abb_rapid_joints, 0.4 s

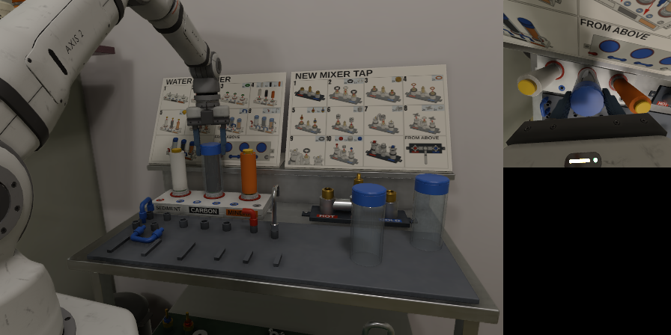R joints -6 45 71 0 64 165, 715 75 162, 0 0 -100, 36 -93 0, 57. Torso joints 508. Camera -92 -338 343, 91 33 -25, 33 -94 -4
MoveAbsJ [-6.4,45.3,70.6,0.2,64.3,165.4], vmax, fine, tool0;
g_MoveTo 57.2;
Set_torso [508.3];

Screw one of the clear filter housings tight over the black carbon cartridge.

MoveAbsJ [-6.3,45.5,70.3,0.2,64.4,165.9], vmax, fine, tool0;
g_MoveTo 67.2;
